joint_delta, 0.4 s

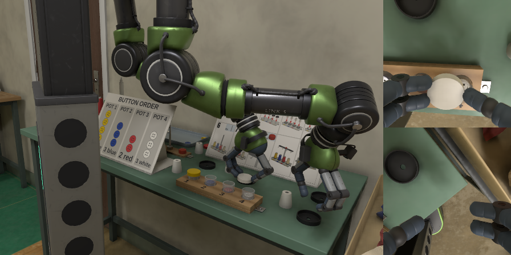R joints 39 -9 99 33 -107 66, 342 -366 94, -1 -5 -100, -17 -98 5, 49, tips 0 -34 130, 12 33 132, -12 33 132. L joints -55 2 82 10 -48 162, 324 -149 61, -2 6 -100, 37 -93 -6, 34, tips 0 26 129, 12 -24 130, -12 -26 131. Torso joints 845. Base. Camera -186 -779 429, 45 85 -27, 89 -46 3

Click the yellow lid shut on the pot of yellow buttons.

R501500500500499499501t500500500i500500500m500500500 L477528461500519506485t500494498i500504499m500504499 B500500500
